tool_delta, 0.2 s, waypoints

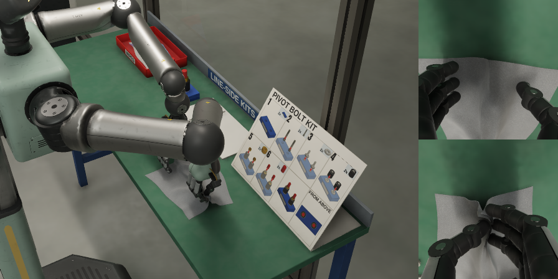R -13 1175 1151, -2 100 0, -89 -1 -46, 0, tips 0 -7 143, 23 6 144, 0 11 146, -23 5 144. L -98 1189 1315, -1 100 0, 88 1 48, 76, tips 0 47 145, 23 -46 147, 0 -46 147, -23 -46 146. Base. Camera 1224, 0 64 77, 100 0 0

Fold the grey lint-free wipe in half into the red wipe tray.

R500500500500500500499t500507496i500500499m500493498r500499500 L497499515500500500501t500500500i500500500m500500500r500500500 B500500500
